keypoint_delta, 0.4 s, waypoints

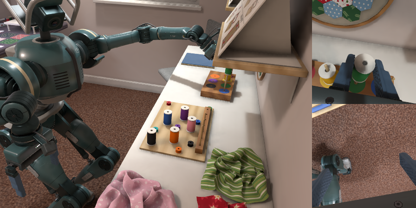R -296 511 491, 0 100 0, -37 0 -93, 110. L 348 428 1117, 77 57 -28, -34 0 -94, 31. Base. Camera 571, 1 50 86, 100 -3 0

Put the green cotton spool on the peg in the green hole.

R500500500 L498553499502499506498500495 B500500500
